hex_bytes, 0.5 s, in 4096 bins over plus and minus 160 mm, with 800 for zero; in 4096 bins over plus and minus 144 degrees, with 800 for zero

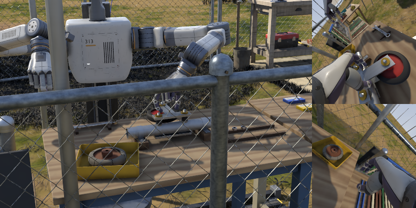R -373 428 1438, 0 100 0, 17 0 -99, 45, tips 15 17 124, 24 76 126, 6 77 125, -10 40 66, -21 39 59. L 34 534 1575, 1 100 -1, 96 0 29, 49, tips 15 -15 125, 24 -79 126, 6 -79 125, -10 -41 62, -22 -40 58. Base. Camera 651, -1 31 95, 100 2 0

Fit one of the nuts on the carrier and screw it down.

80080080080080080089480080080080080080080080080080080080080080080086986964E8038077FE7CB8008008008008008008008008008007FE81E80580780E800800800
